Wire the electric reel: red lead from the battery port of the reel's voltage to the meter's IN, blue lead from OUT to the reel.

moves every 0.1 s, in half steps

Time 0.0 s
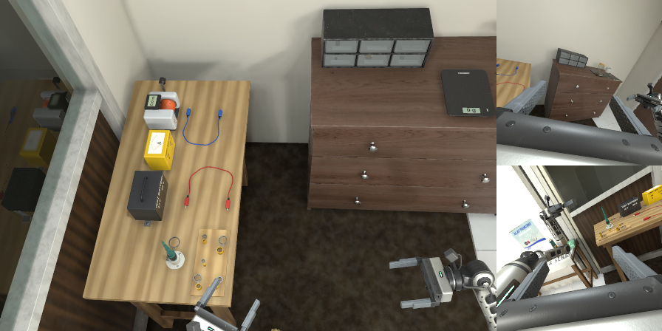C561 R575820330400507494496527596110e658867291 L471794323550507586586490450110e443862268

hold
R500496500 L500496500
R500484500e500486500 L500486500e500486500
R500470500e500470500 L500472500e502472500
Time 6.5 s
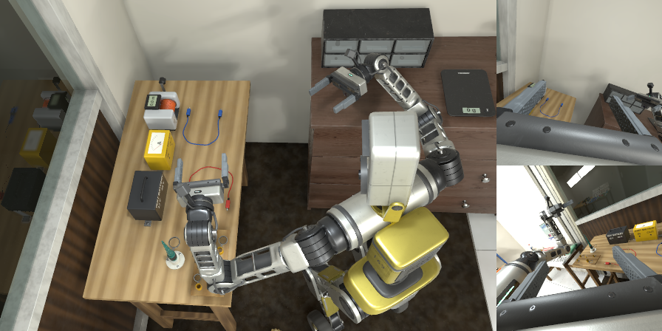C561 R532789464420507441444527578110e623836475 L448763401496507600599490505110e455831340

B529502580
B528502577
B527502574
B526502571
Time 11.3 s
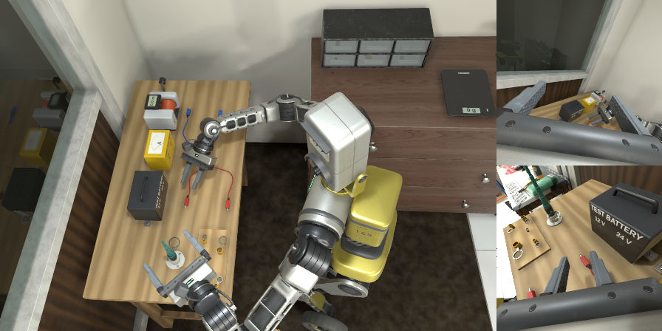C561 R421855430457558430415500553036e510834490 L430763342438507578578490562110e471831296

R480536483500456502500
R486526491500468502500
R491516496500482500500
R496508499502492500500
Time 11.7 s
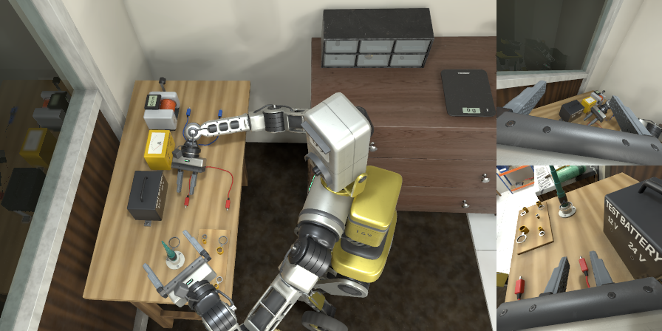C561 R417862427480557420403501524036e500830478 L430763342438507578578490562110e471831296

hold
hold
hold
hold
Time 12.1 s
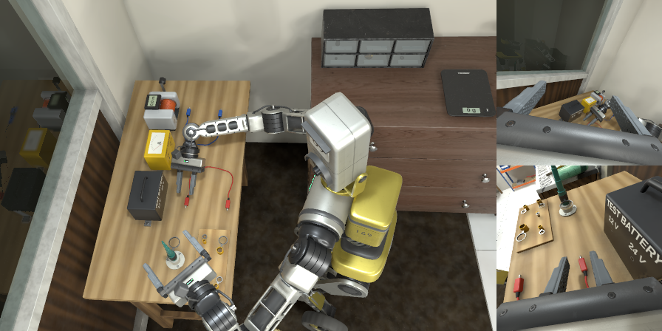C561 R417862427481558420403500523036e499829477 L430763342438507578578490562110e471831296

R500510498500502500500
R499522494500504500500
R496534491500506500500
R496540489500506500500
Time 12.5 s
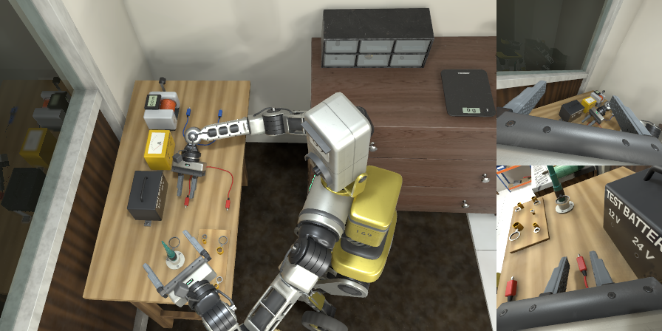C561 R416866426479558421403500526036e500831476 L430763342438507578578490562110e471831296

R498538490500504500500
R498530492500504500500
R497520496
R498510498
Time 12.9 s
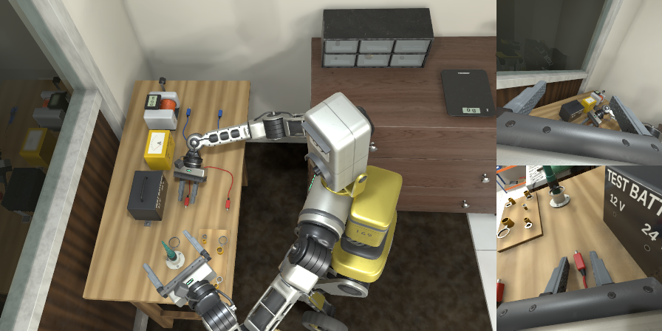C561 R416874424477558422404500528036e500834474 L430763342438507578578490562110e471831296

R500502498
R500500498
hold
R500500500500500500464
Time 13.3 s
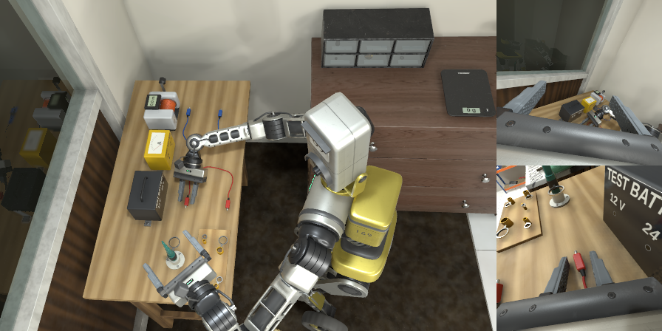C561 R416874424477558422404500528036e500834474 L430763342438507578578490562110e471831296

hold
hold
hold
hold
hold
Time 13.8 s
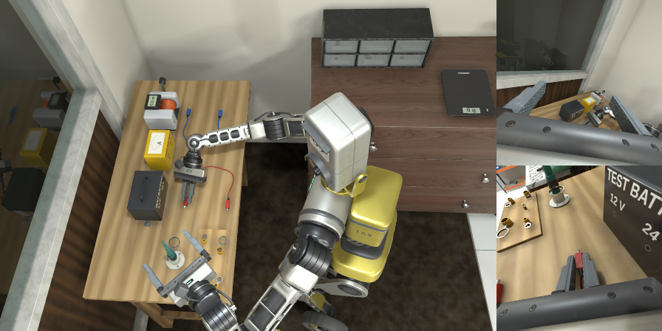C561 R416874424477558422404500528013e500834474 L430763342438507578578490562110e471831296

R500492500500502500500
R500480498500506500500
R497468494500518500500
R497460493500530500500
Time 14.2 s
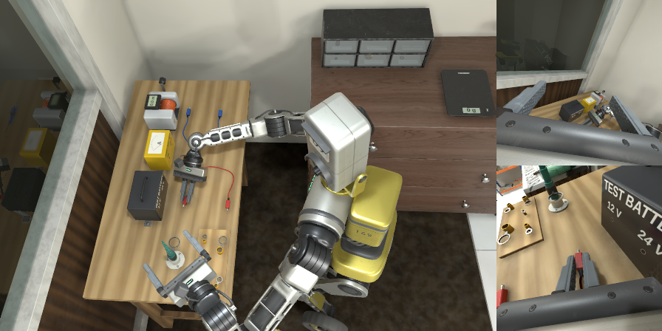C561 R416871424474558423405500532013e502835477 L430763342438507578578490562110e471831296

R496456489500544500500e536514548
R495458487500556500500e535512542
R495464485498560500500e527518521
R493472485498560500500e514522499
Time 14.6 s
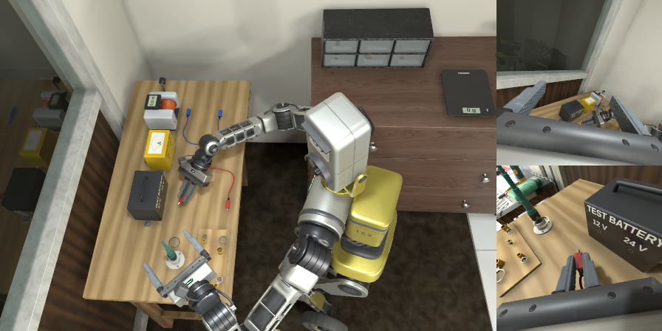C561 R414861421445558440426500568013e509838486 L430763342438507578578490562110e471831296

R489484488500562500500
R486494489500564500500
R484504491498564500500e491530445
R482512493498562500500e481512445
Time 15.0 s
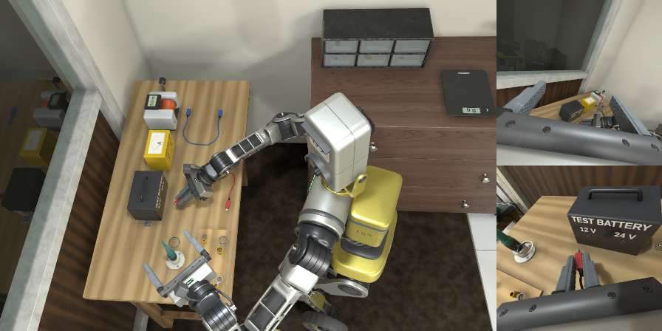C561 R412859418424558471465500594013e509844478 L430763342438507578578490562110e471831296

R486514492500554500500e455456478
R489516496500544500500e439410502
R491518504500536500500e446412492
R492514502500528500500e465446478
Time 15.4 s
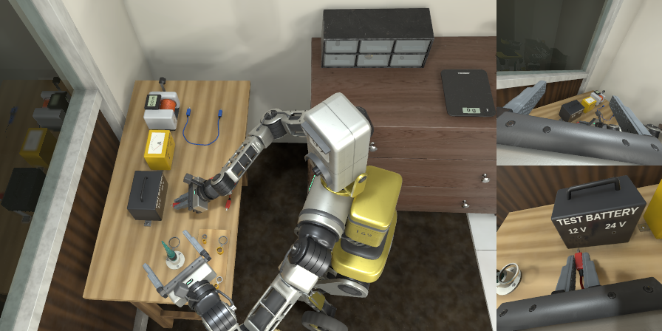C561 R409863417418557499499500600013e498830475 L430763342438507578578490562110e471831296

R496510499500520498500e479472478
R498506500500510498500e489488488
hold
hold
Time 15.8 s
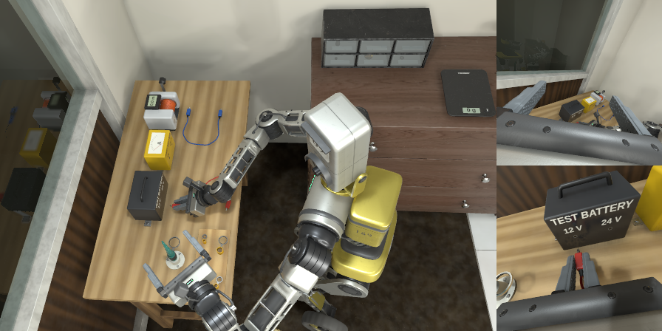C561 R409864417419558507508500600013e495826471 L430763342438507578578490562110e471831296

hold
R492500500e495492495
R480500500e490482490
R470498502e487476486
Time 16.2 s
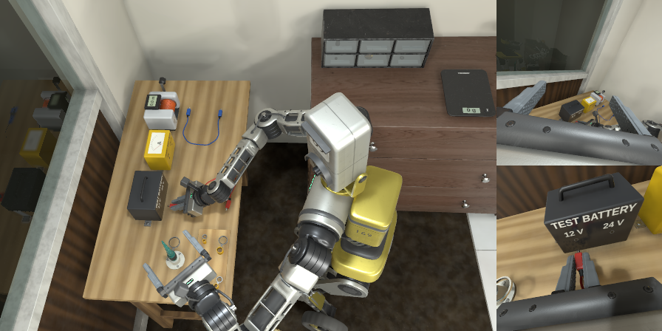C561 R406864417419558507508500600013e494824470 L430763342438507578578490562110e471831296

R468500502e484472483
R472500501e487476484
R478498500e491484487
R484498501e494492489
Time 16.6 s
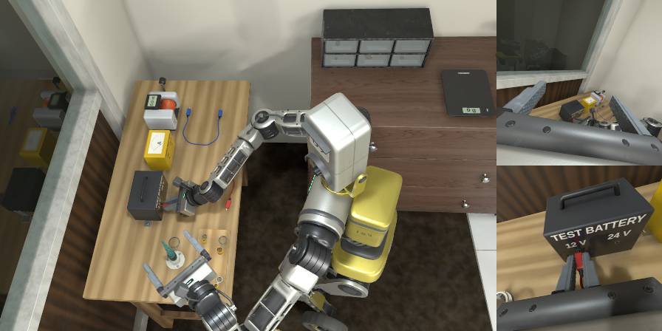C561 R400864417419558507508500600013e492820467 L430763342438507578578490562110e471831296

R486500501e496496491
R484500501e498498492
R484500503
hold
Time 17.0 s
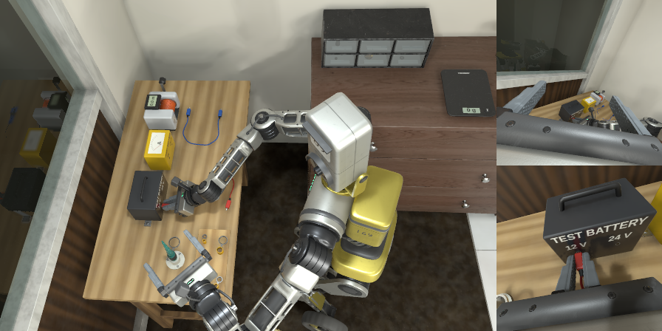C561 R399864417419559507508500600013e491819466 L430763342438507578578490562110e471831296

hold
R482500501
R480500502
R480500502
R480500502499500504500
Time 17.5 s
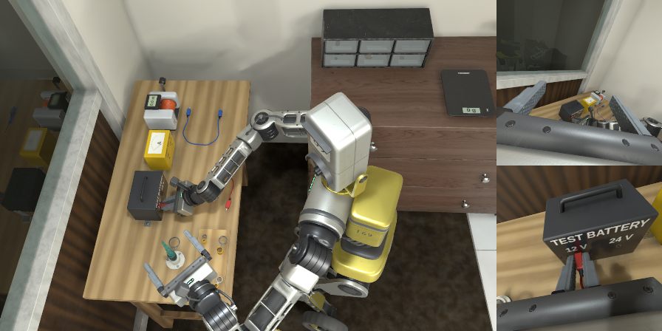C561 R398864417419559507508500600013e491819465 L430763342438507578578490562110e471831296

hold
hold
R492500502
R502500502
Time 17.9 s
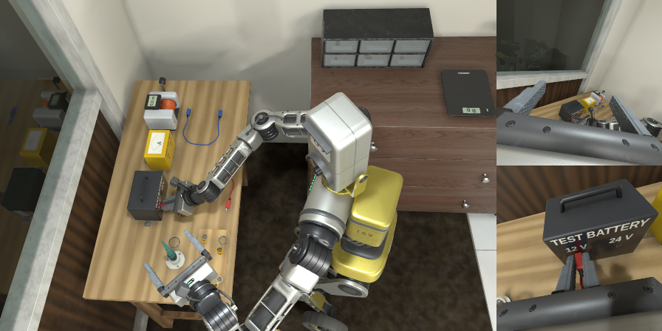C561 R398864417419558507508500600013e491819466 L430763342438507578578490562110e471831296

R506500499
hold
hold
hold
R502500500
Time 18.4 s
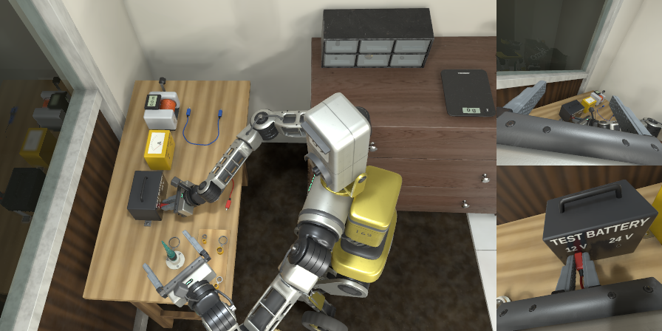C561 R398864417418557507508500600013e491819466 L430763342438507578578490562110e471831296

R500500500500500498517
hold
hold
hold
R500498500
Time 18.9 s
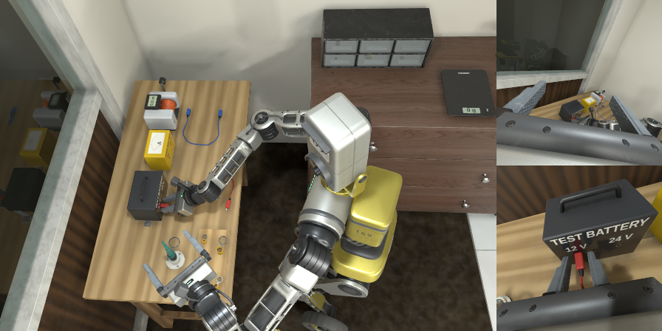C561 R398864417419558507508500600030e491819466 L430763342438507578578490562110e471831296

R504490499
R512480500500496500500
R527470501502488500500
R541466502502476498500
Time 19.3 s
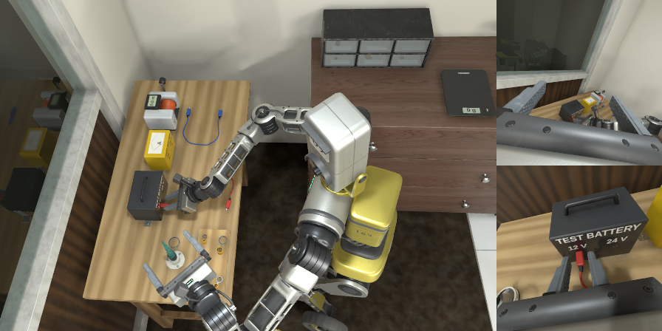C561 R403859417418558502502500600030e492817470 L430763342438507578578490562110e471831296

R560468503499460496500
R574474504501446494500e539460596
R585484506502438491500e547450595
R591496505502434491500e551448584
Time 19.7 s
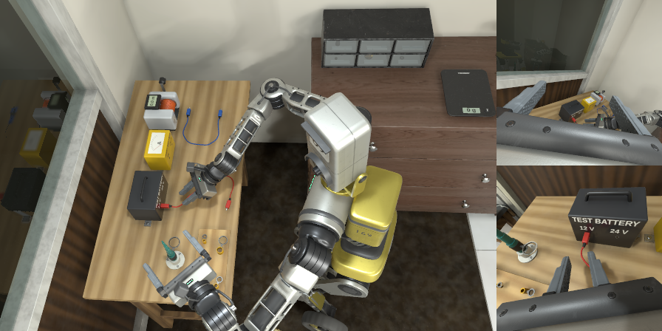C561 R417854418425561475467499594030e500809490 L430763342438507578578490562110e471831296

R589506505502434491500
R583510506503438493500
R575512508503446495500
R563514508503454495500
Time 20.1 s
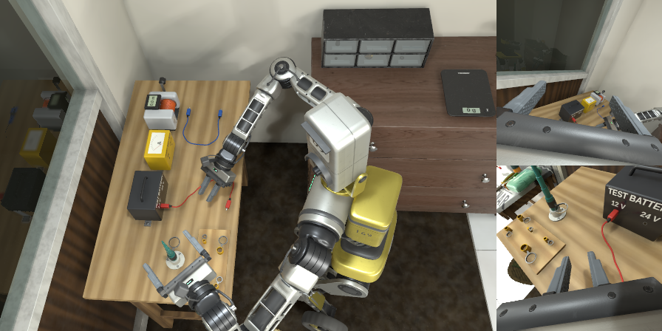C561 R437857420449566445426500567030e509797501 L430763342438507578578490562110e471831296

R554516508504458497500e525506524
R556518507504458497500e532550530
R565524510506456497500
R561522509504456497500
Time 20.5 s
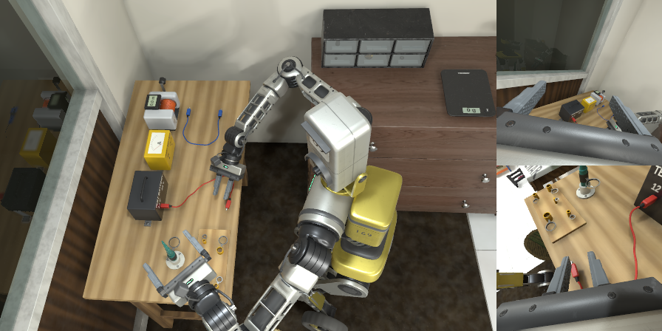C561 R448860422467568435410500544030e515803507 L430763342438507578578490562110e471831296

R544514506502468498500
R525510503502482500500
hold
R502502500500498500500
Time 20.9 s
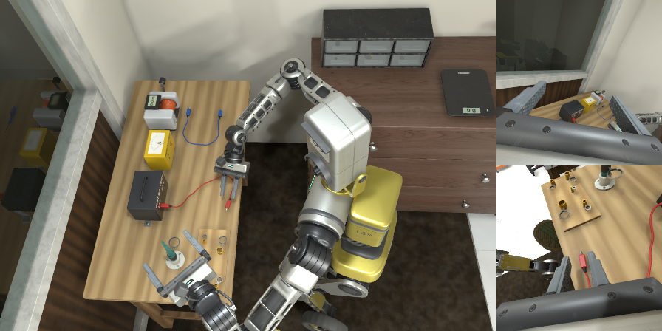C561 R455862422479569431404500529030e518807508 L430763342438507578578490562110e471831296

hold
hold
R497516496
R495532493
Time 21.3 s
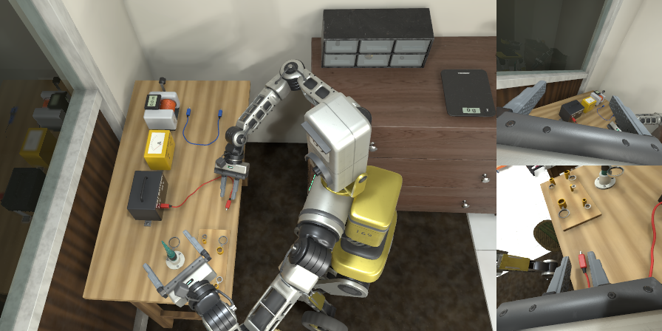C561 R455865422479569431404500529030e517808508 L430763342438507578578490562110e471831296

R494544491500498500500
R494546491
R497536493
R499520496
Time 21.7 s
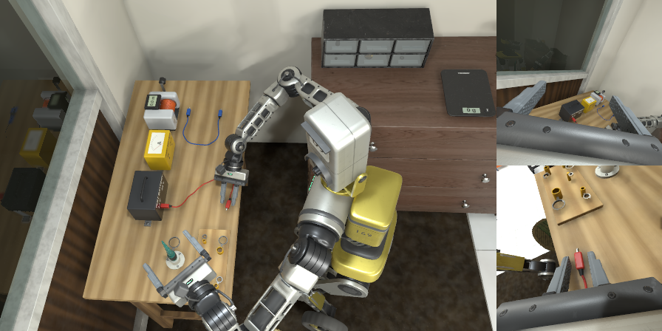C561 R454873420480569431404500528030e515814505 L430763342438507578578490562110e471831296

R500508498
hold
hold
R500500500502500500470
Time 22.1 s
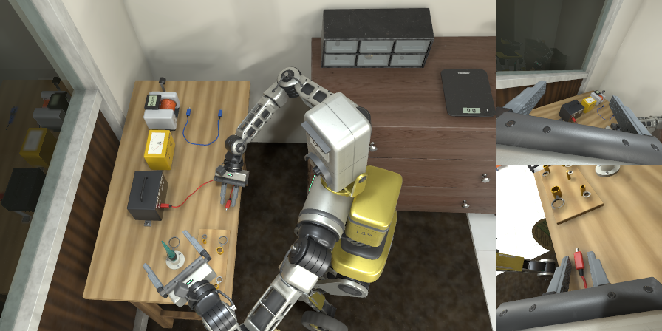C561 R453874420480569431404500528027e515814505 L430763342438507578578490562110e471831296

hold
R500498500500500500500
hold
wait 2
R498492502500502500500
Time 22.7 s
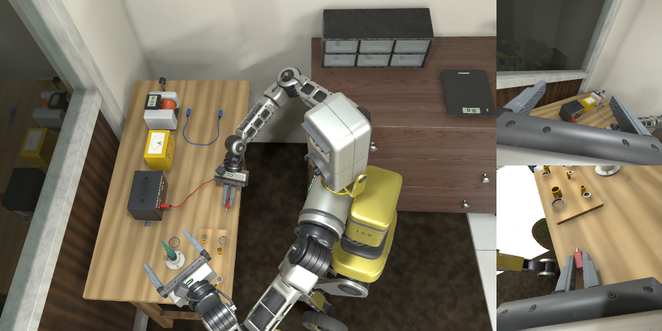C561 R453874420480570431404500528013e515814505 L430763342438507578578490562110e471831296

R493480507500508500500
R483466520500518500500
R472456532500530500500
R457454549500546500500e514436518
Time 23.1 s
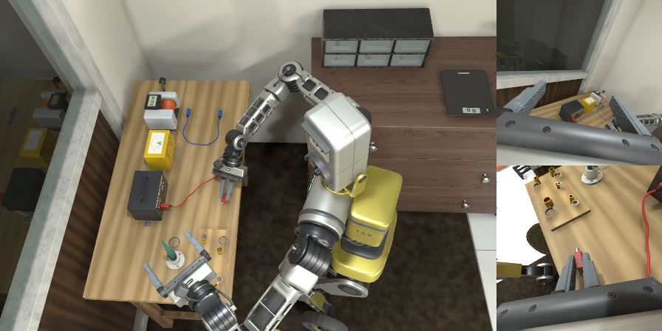C561 R451868423473570434407500538013e517808507 L430763342438507578578490562110e471831296

R447454561500556500500e508426509
R442462566500560500500e510442508
R440472569500562500500e509476506
R436486571500564500500
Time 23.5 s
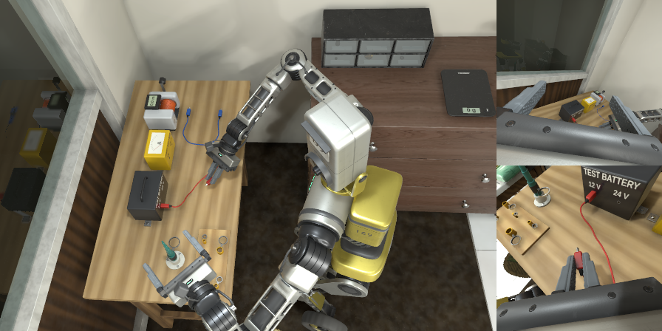C561 R438859438445570454435500576013e519797509 L430763342438507578578490562110e471831296

R431498577500566500500
R427506577498566500500
R429518577500564500500
R436524570500558500500e466530472
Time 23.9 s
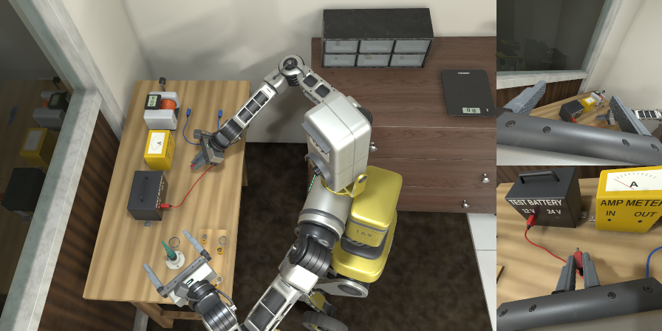C561 R424859453431570480473500596013e516803507 L430763342438507578578490562110e471831296

R446524557500550500500e468524472
R461518542500536500500e475520476
R478514525500522500500e485514485
R490506512500512502500e492508491
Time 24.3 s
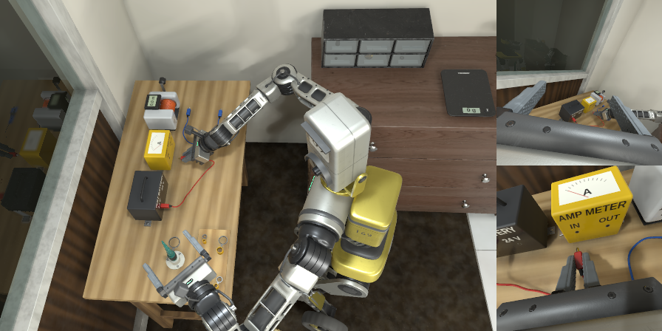C561 R413864465428570505507500600013e510807502 L430763342438507578578490562110e471831296

Re497504496
hold
hold
R492500500
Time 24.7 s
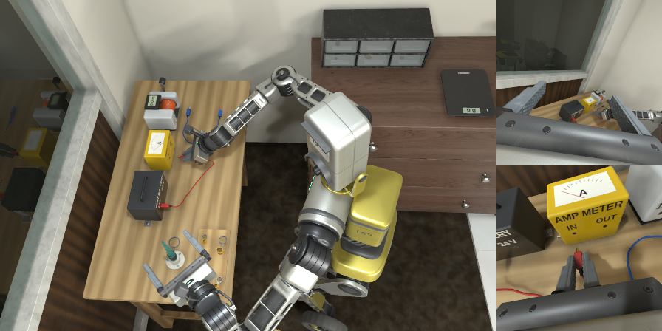C561 R413864465428569506509500600013e510808501 L430763342438507578578490562110e471831296

R482500500
R472500501
R466500503
R470500502
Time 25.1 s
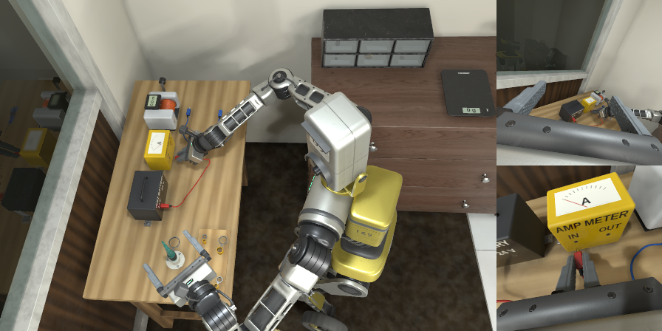C561 R408864466428569506509500600013e507808498 L430763342438507578578490562110e471831296

R478500500
R484500501
R486498501
R486500501
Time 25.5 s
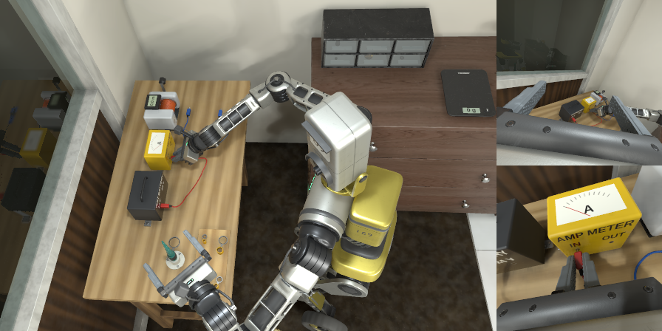C561 R404864466429570506509500600013e505808496 L430763342438507578578490562110e471831296

R486500501
hold
hold
R484500501
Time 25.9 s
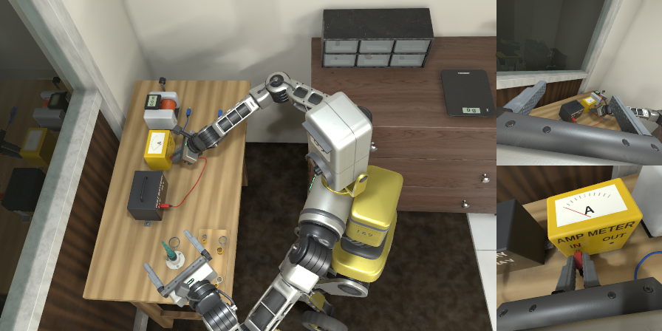C561 R404864466429570506509500600013e504808495 L430763342438507578578490562110e471831296

R482500501
R480500502
R480500502
hold
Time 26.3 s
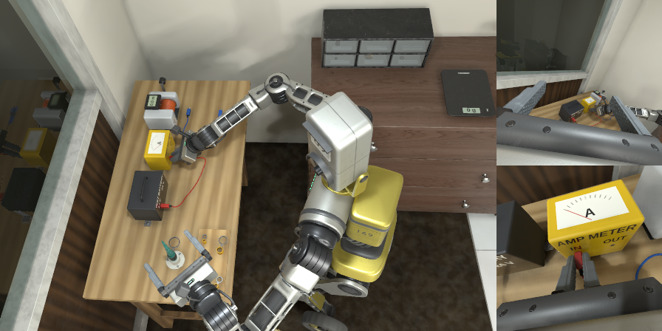C561 R403864466429570506509500600013e504808494 L431763342438506578578490562110e471831296

hold
R494500501
R502500500
R504500499
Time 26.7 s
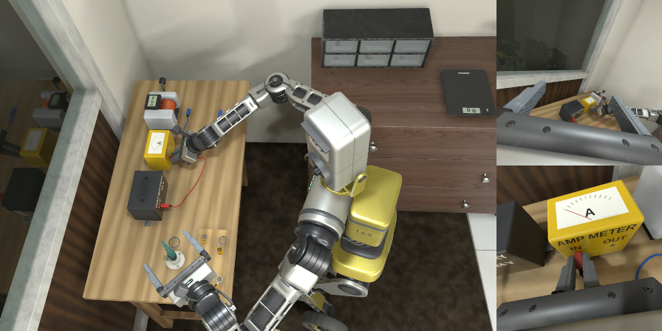C561 R403864466428569506509500600013e504808495 L430763342438507578578490562110e471831296

hold
hold
R502498500
R500500500500500498517
R498500500
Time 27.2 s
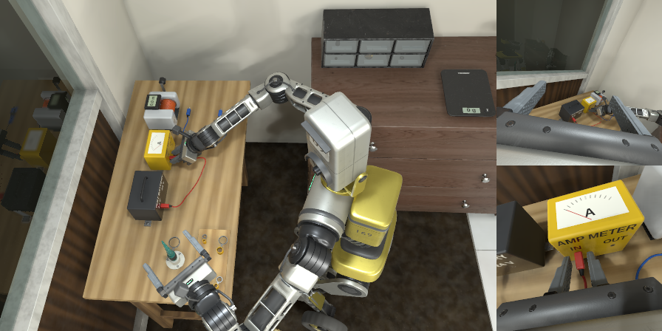C561 R403864466428570506509500600030e504809495 L430763342438507578578490562110e471831296

hold
hold
R502498500
R504490499
R509480502500502502500e502482508
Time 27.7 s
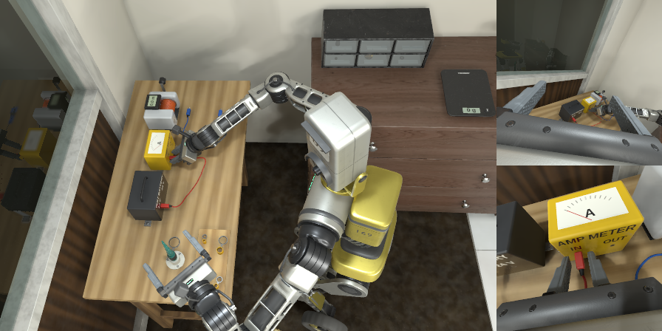C561 R403864466429570506509500600030e504808495 L430763342438507578578490562110e471831296

R517470515500512502500e511478516
R528464529500524502500
R538466548500538502500
R547476562501552504500
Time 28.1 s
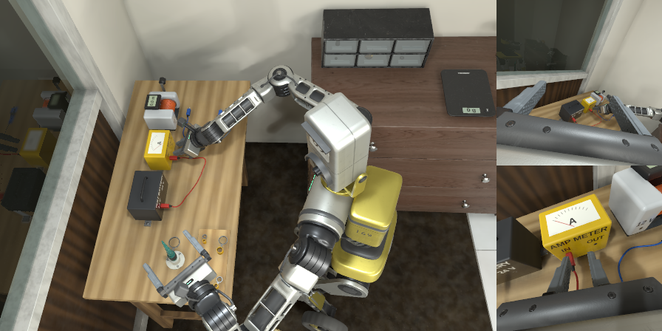C561 R409857472430568519526500597030e507804499 L430763342438507578578490562110e471831296

R551484574503560506500
R554492579503564506500e503496504
R556500579503566504500
R558504578505566503500
